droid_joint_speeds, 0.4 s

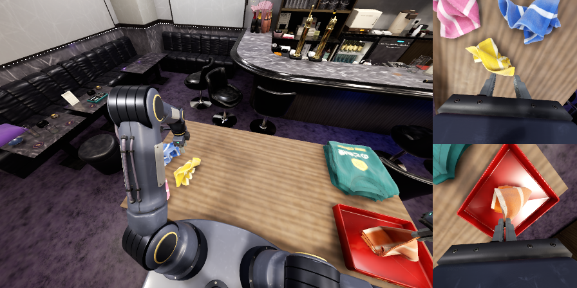R joints 95 56 82 67 106 -86 -164, 311 -681 196, 0 -1 -100, -70 -72 1, 4. L joints -11 38 -33 93 1 49 85, 491 318 193, 0 0 -100, 98 19 0, 40. Torso joints 590. Base. Camera 47 17 820, 63 16 -76, 25 -97 0

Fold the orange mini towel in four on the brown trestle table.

[0.06, -0.28, 0.16, -0.06, 0.23, -0.26, 0.04, 0.94, 0.00, 0.00, 0.00, 0.00, 0.00, 0.00, 0.00, 0.64, 0.000, 0.000, 0.000, 0.000]
